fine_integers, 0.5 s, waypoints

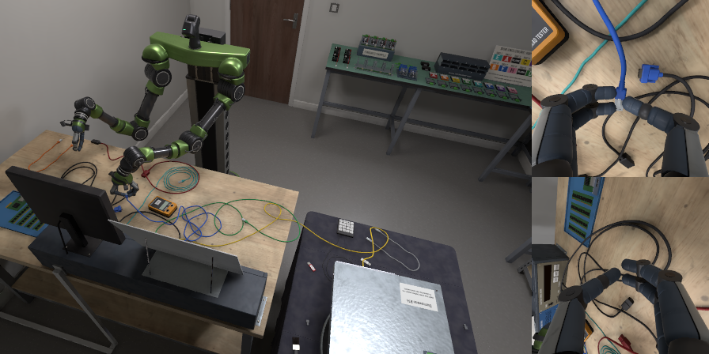R 605 -441 1012, 59 0 -81, -73 -43 -53, 0, tips 0 -8 141, 12 10 144, -12 9 144. L 748 -96 919, 10 -1 -100, 64 -77 7, 6, tips 0 11 127, 12 -13 130, -12 -12 130. Base. Camera 1578 715 2107, -70 -11 -70, -24 97 8
60454,-44138,101166,-22985,14446,-7484,49,0,-814,14141,1152,1020,14420,-1151,870,14409,74772,-9580,91899,29136,10554,1391,641,0,1104,12725,1152,-1283,13037,-1151,-1212,13013,0,0,0

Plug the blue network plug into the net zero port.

61647,-36116,102790,-25546,10241,-8132,1603,0,-1702,14543,1151,1644,14687,-1151,1606,14653,74712,-8459,97544,30520,3193,10309,0,0,72,12136,1152,-181,12433,-1151,-213,12414,11,28,2
